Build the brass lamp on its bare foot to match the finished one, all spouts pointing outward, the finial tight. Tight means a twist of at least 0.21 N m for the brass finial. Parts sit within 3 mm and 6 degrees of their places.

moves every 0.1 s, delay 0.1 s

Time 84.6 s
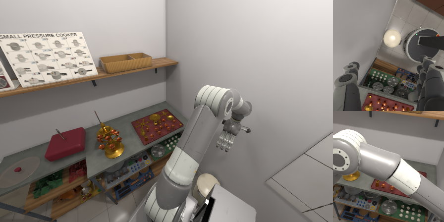C538 R612667381500600500441500419153t500408676i530590678m500590678r470590678e542553328 E447538

hold
R495499501500499500500
R488497502500498500500
R475493503500495500500
R460489505500492501500
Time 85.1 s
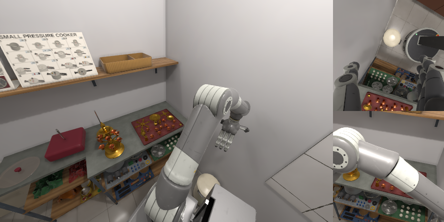C538 R606666382500600500444500417153t500408676i530590678m500590678r470590678e538550327 E447538

R447484507501490501500
R440480508500488501500
R437477507500486501500e470479478
R436475507500485501500e473480476
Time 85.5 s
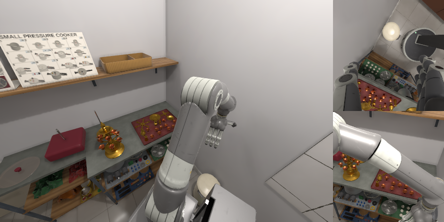C538 R581657385499600501460501408153t500408676i530590678m500590678r470590678e525540319 E447538

R436474507499484501500e474483477
R436473507499484501500
R436473507499483502500
R437472507499482502500
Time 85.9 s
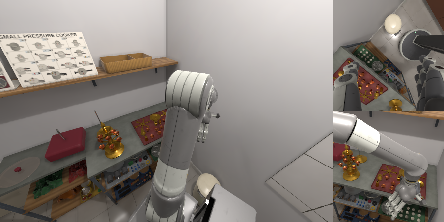C538 R553646388498600501484501401153t500408676i530590678m500590678r470590678e514534308 E447538

R437473506499481501500
R437474506499480502500
R436475506499479502500
R435476506500479502500
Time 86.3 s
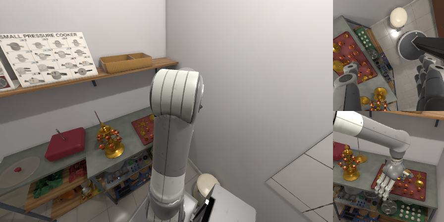C538 R525634390497600499515500401153t500408676i530590678m500590678r470590678e507531300 E447538

R435478505500478502500
R434481504499477502500
R433486505498475502500
R433490505498474503500
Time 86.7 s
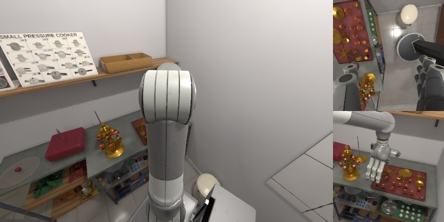C538 R496626392496600497549500413153t500408676i530590678m500590678r470590678e502530299 E447538

R432497504498474503500
R433505503498474503500e493506521
R439515503498477503500e494508525
R450523504498481503500
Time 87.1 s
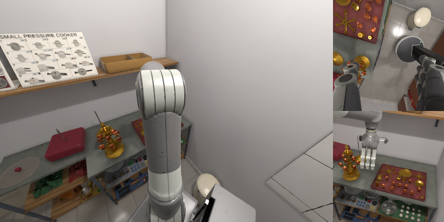C538 R467628393495600492578499438153t500408676i530590678m500590678r470590678e499533308 E447538

R467524502498487503500
R483521500499493502500
R496513500
R500505500
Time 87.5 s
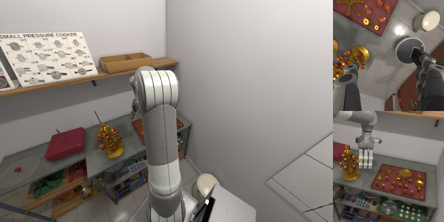C538 R457636393494599489586499449153t500408676i530590678m500590678r470590678e496536314 E447538

hold
hold
hold
B502500497
B506500489
